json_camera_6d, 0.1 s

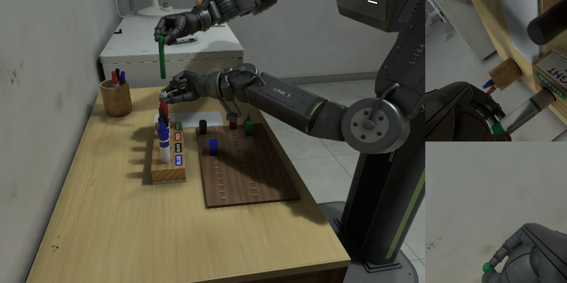R -122 -248 755, -34 76 -55, -93 -20 31, 2, tips 13 28 105, 14 49 105, 6 38 53, -9 36 47, -18 35 43. L -115 -106 773, -91 36 -19, 36 47 -81, 16, tips 13 -25 105, 20 -54 105, 5 -53 105, -8 -36 47, -18 -34 43. Base. Camera 1195, -1 -84 -54
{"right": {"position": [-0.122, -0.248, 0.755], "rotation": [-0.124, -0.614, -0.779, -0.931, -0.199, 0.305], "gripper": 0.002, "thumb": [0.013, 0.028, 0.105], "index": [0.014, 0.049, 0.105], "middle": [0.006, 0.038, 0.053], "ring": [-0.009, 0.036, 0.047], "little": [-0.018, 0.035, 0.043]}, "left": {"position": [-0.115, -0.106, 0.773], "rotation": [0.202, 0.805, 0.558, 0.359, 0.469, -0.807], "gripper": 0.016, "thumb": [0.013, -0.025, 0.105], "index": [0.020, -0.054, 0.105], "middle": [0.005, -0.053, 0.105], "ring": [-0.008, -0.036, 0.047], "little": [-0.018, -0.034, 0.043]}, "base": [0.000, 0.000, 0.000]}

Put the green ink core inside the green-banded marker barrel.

{"right": {"position": [-0.122, -0.248, 0.755], "rotation": [-0.124, -0.615, -0.779, -0.931, -0.200, 0.305], "gripper": 0.001, "thumb": [0.014, 0.039, 0.101], "index": [0.015, 0.039, 0.103], "middle": [0.005, 0.038, 0.053], "ring": [-0.009, 0.036, 0.047], "little": [-0.018, 0.034, 0.044]}, "left": {"position": [-0.115, -0.100, 0.777], "rotation": [0.194, 0.805, 0.560, 0.359, 0.473, -0.804], "gripper": 0.001, "thumb": [0.013, -0.035, 0.102], "index": [0.019, -0.050, 0.104], "middle": [0.005, -0.047, 0.103], "ring": [-0.008, -0.035, 0.048], "little": [-0.018, -0.034, 0.043]}, "base": [0.000, 0.000, 0.000]}
